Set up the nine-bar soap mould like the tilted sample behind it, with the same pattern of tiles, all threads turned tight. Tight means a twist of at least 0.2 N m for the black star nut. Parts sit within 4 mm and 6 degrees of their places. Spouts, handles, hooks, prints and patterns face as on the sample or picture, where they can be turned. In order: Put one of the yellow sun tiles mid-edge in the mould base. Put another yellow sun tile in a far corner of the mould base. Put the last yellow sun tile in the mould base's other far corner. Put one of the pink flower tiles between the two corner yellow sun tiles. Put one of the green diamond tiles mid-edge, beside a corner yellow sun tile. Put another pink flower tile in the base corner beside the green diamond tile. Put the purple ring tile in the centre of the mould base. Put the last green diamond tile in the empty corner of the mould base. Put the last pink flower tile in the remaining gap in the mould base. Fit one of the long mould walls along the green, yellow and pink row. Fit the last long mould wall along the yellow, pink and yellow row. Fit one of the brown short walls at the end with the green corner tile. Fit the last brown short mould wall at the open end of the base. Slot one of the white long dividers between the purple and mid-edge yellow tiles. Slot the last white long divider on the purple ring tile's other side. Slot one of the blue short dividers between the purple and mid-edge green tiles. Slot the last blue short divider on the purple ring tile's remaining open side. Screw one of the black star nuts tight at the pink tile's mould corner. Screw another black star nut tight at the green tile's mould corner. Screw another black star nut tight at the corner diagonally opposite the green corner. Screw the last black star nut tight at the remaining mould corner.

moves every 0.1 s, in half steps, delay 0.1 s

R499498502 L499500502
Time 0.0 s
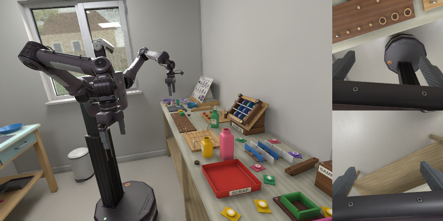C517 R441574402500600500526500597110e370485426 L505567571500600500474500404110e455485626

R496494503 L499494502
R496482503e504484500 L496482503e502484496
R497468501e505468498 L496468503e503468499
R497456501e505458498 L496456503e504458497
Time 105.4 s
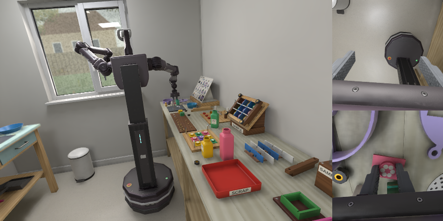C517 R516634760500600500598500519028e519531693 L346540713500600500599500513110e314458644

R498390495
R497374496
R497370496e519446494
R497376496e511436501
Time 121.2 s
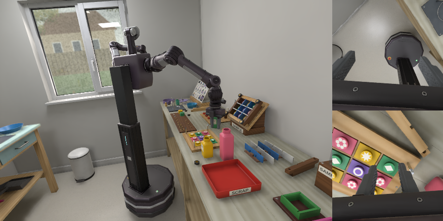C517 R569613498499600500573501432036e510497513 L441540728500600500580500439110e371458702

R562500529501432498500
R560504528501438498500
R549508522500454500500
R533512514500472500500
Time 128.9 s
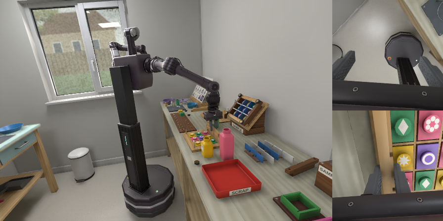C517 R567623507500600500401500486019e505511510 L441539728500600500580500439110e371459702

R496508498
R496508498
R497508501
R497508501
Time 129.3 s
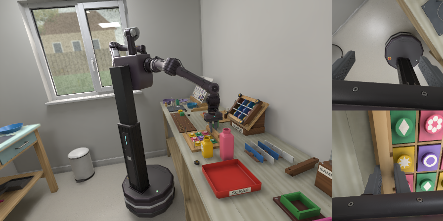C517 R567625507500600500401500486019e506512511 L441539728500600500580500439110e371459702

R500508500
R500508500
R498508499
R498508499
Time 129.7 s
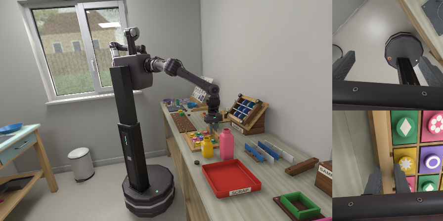C517 R567628508500600500401500486019e507513511 L441539728500600500580500439110e371459702

R498508499
hold
R497502501
hold
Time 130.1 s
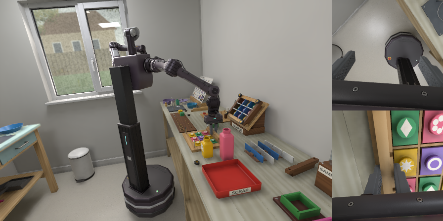C517 R567629507500600500401500486019e508514512 L440540728500600500580500439110e371459702

hold
R497500501500500500516
hold
hold
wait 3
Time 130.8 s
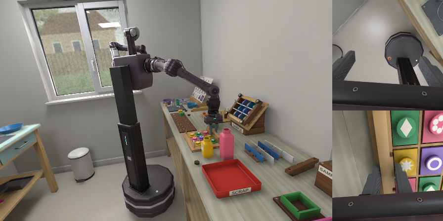C517 R567629508500600500401500486030e508514512 L441540728500600500580500439110e371459702

hold
hold
hold
R498476499e493494496
R497454501e484486492
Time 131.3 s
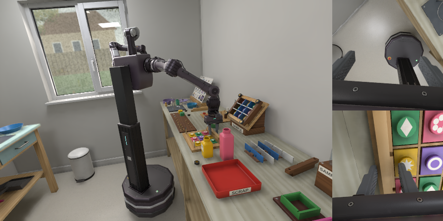C517 R567629508500600500401500486035e508514512 L441539728500600500580500439110e371459702

R488442510e474478489
R482442527500496500500e470478489
R468454560500488500500
R455470589500482500500
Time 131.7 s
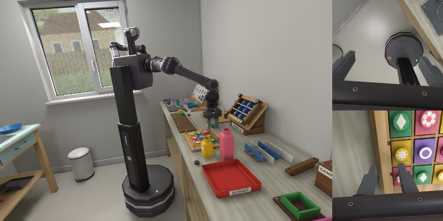C517 R566618511500600500401500485035e502510509 L441539728500600500580500439110e371459702

R453482608500478500500
R454490614500476500500e494500499
R458496615502472501500e510508503
R463498618502470501500e528506507
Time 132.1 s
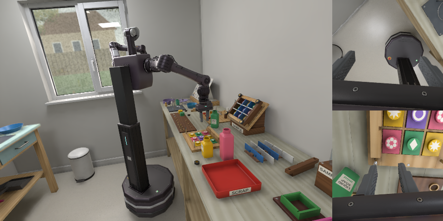C517 R556613533501600499405500470035e497507508 L441540728500600500580500439110e371459702

R469500621502468501500e547508512
R473500621502466501500e564510519
R481498623500464500500e581512531
R486498623500462500500e594512545
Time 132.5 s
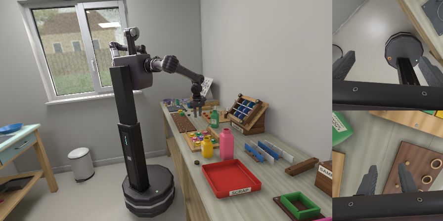C517 R550613559500600500415500447035e506509511 L441539728500600500580500439110e371459702

R493498622502462501500e601512562
R499500623500460500500e607512576
R506498622500460500500
R514498621502460501500
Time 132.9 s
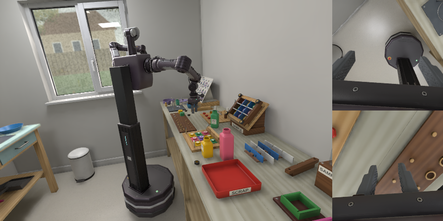C517 R549613586500600500434500425035e528512523 L441540728500600500580500439110e371459702

R520498622502462501500
R525498620500462500500
R531498616500464500500
R537498614501464498500e547496622
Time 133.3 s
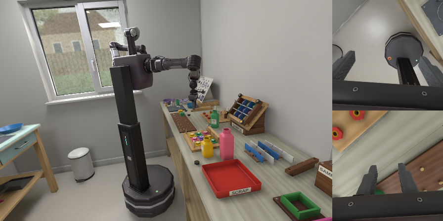C517 R554613613500600500459500409035e547511547 L441539728500600500580500439110e371459702

R544498614503466499500e534492620
R549498612503468499500
R556498608500472500500
R557500605500474500500
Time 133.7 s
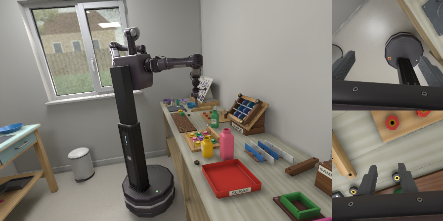C517 R563614638500600500484500401035e555510573 L441540728500600500580500439110e370459702

R556502597501478498500
R555504583501482498500
R542506559501488498500
R527508536501494498500
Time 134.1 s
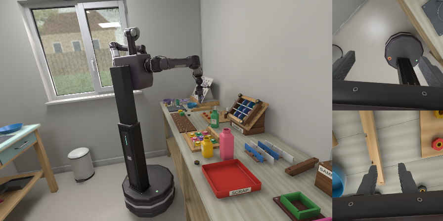C517 R576614660499600499501499400035e553512597 L441540728500600500580500439110e370459701

R512506513
R502500501
hold
hold
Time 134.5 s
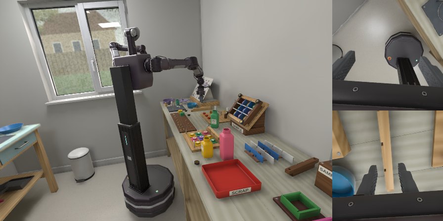C517 R580616665500600500504500400035e551514604 L440540728500600500580500439110e370459701

hold
hold
R499498497
R500498496
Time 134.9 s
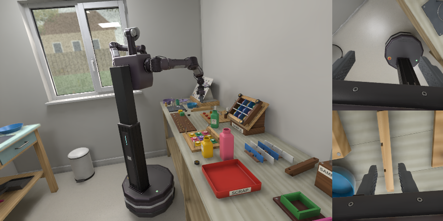C517 R580616665500600500504500400035e551514604 L441540728500600500580500439110e370459701

hold
hold
hold
R497518501
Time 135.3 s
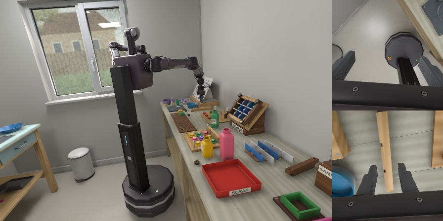C517 R580616665500600500504500400035e551514604 L440540728500600500580500439110e370459701

R496542503
R496562500500498500500
R498568499
R499556497
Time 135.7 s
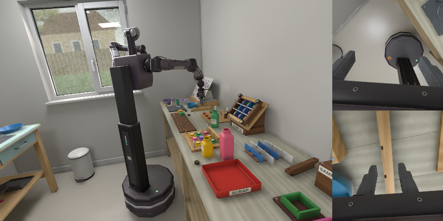C517 R580624665500600500504500400035e550519607 L440540728500600500580500439110e370459701

R496536498
R496516498
hold
hold
